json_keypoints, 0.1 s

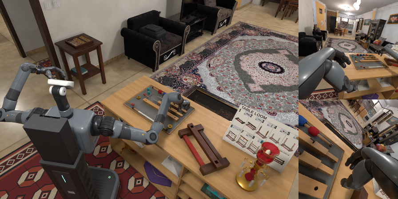R 510 -695 110, -8 -14 -99, 75 -66 3, 37, tips 16 20 124, 26 74 125, 6 74 125, -13 41 67. L 430 253 360, -23 -71 -66, -88 45 -18, 55, tips 17 -11 124, 27 -83 125, 6 -83 125, -16 -83 121. Base. Camera -656 -568 1223, 74 10 -66, 15 -99 2
{"right": {"points": [519.5, -678.1, 228.7, 488.2, -676.4, 109.4, 531.5, -714.2, 111.3], "thumb": [16.4, 20.1, 123.6], "index": [26.0, 74.1, 125.1], "middle": [5.6, 73.9, 124.7], "ring": [-13.1, 40.6, 66.9]}, "left": {"points": [457.7, 338.6, 438.9, 397.0, 269.7, 352.9, 463.1, 236.0, 366.4], "thumb": [17.0, -10.8, 123.9], "index": [26.8, -82.7, 124.8], "middle": [5.6, -82.8, 124.7], "ring": [-15.8, -82.9, 121.1]}, "base": [0.0, 0.0, 0.000]}

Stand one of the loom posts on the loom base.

{"right": {"points": [574.5, -643.6, 226.7, 535.5, -651.7, 109.9, 580.9, -687.0, 111.3], "thumb": [16.5, 19.7, 123.6], "middle": [5.6, 74.0, 124.8], "ring": [-13.2, 40.6, 67.0]}, "left": {"points": [457.9, 338.8, 438.7, 397.1, 269.9, 352.8, 463.3, 236.1, 366.3], "thumb": [17.1, -10.5, 124.0], "index": [26.7, -82.9, 124.8], "middle": [5.6, -83.3, 124.6], "ring": [-15.8, -83.5, 121.1]}}
